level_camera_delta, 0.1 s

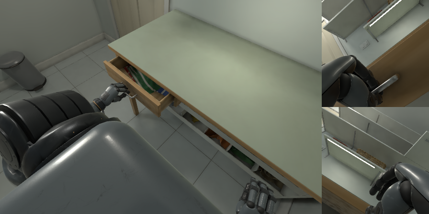R 294 531 40, 51 24 83, 12 -97 20, 21, tips 17 28 124, 25 66 125, 6 66 124, -14 65 121. L -178 602 480, 57 57 60, -38 82 -42, 0, tips 16 -39 122, 24 -48 123, 6 -48 122, -13 -49 120. Base. Head 43 57. Camera 1314, 0 84 54, 100 0 0

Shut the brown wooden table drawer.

R500500500t500500500i500500500m500500500r500500500 L516497518500500501500t504475489i499509496m500502499r500502499 E500500
